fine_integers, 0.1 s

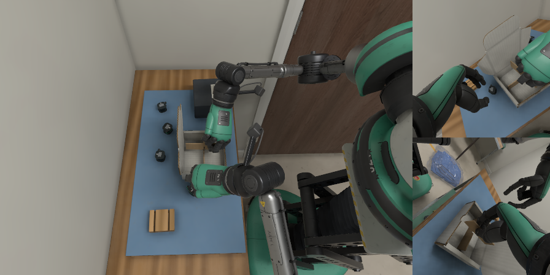R 433 -146 93, 34 4 -94, -17 99 -2, 0, tips 15 40 124, 24 54 125, 7 52 125, -10 43 56, -22 42 51. L 440 -10 151, 0 -21 -98, -100 7 -1, 30, tips 15 -24 124, 24 -69 125, 6 -69 125, -10 -41 66, -22 -39 60. Base. Camera 437 240 799, 2 -50 -87, -100 -6 1
43331,-14630,9294,-2411,27784,202,0,1547,4006,12429,2406,5403,12511,685,5205,12484,-1041,4303,5572,-2198,4159,5125,43996,-976,15103,20322,-21921,2285,2992,1455,-2422,12400,2393,-6896,12522,590,-6932,12515,-998,-4062,6594,-2155,-3875,5997,0,0,0

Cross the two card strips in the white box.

43279,-13999,9040,-2398,27760,247,28,1567,5624,11823,2204,4715,12231,542,4246,11969,-1076,4256,5588,-2130,4080,5210,43710,1525,16809,19868,-21731,2509,3006,1468,-2407,12402,2390,-6903,12520,587,-6938,12513,-1001,-4075,6564,-2139,-3886,5938,-1,-10,1
